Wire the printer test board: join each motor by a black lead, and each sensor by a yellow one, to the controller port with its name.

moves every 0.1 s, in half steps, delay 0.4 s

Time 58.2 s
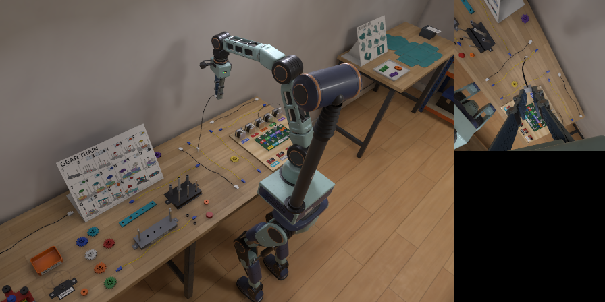C545 R508761601499600499463500593016e568677537

R571568538500548524500
R577562544502546523500
R583558552503546521500
R587554559506546522500
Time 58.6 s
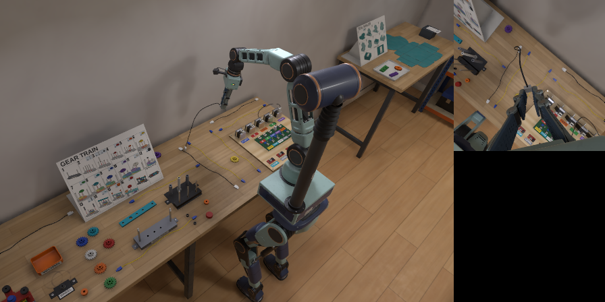C545 R517776605482598498493500600016e574675537

R590550562509544522500e527504524
R590546562509542522500
R586546563509538519500
R583546560510536515500
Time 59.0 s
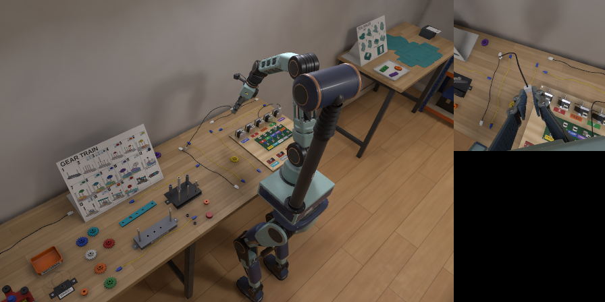C545 R535790615466594509528500596016e581674539

R575544554511532512500
R568544546509528510500
R561546545508524509500
R554544540507518507500
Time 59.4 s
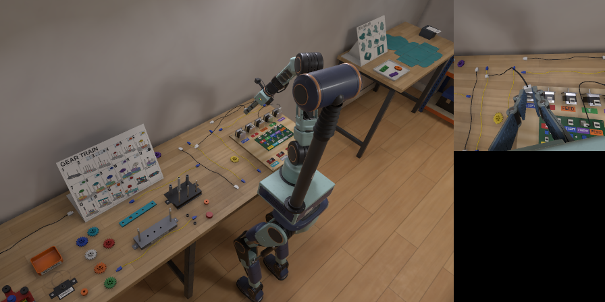C545 R557801630458586529558501582016e590677549

R549542534507514505500
R541538528505510503500
R530536522504506502500
R523532517501504501500
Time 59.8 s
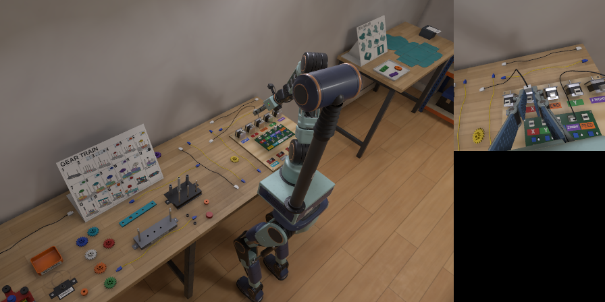C545 R571811638459581541571501570016e598682559

R518526511
R515520511
R512518508
R508514506
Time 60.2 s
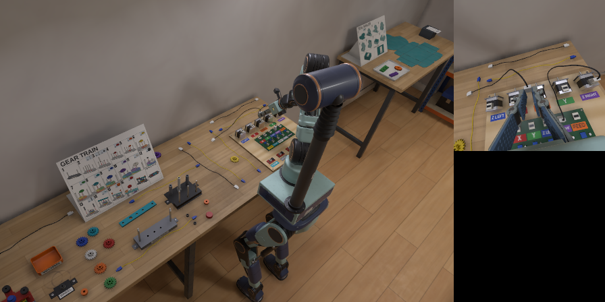C545 R577819643459579545575500567016e602687565

R505510503
R503504503
R501502501
hold
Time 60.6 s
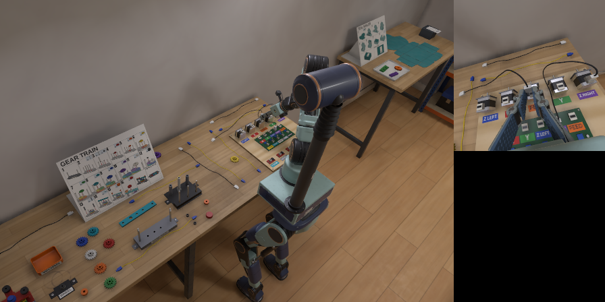C545 R581824645459579545575501566016e604691570

hold
hold
hold
R500492500
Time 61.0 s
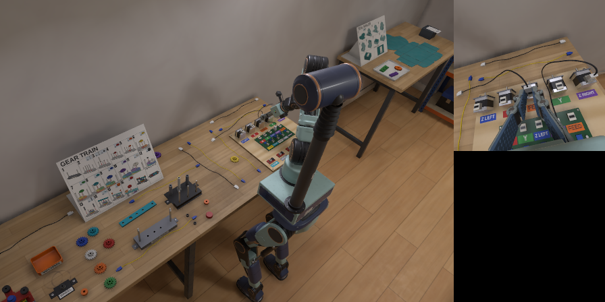C545 R581824645459579545575500566016e604692571

R500484500
R500472497
R499460496497500497500
R501454489489502491500
R501454480481504485500
R500464470474508480500
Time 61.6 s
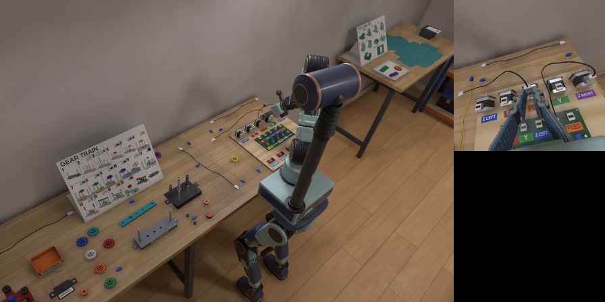C545 R581822645460579545575500566016e604691570

R498476462470510476500
R490486450465516472500
R478496436461522471500
R465504421458528471500e390512472
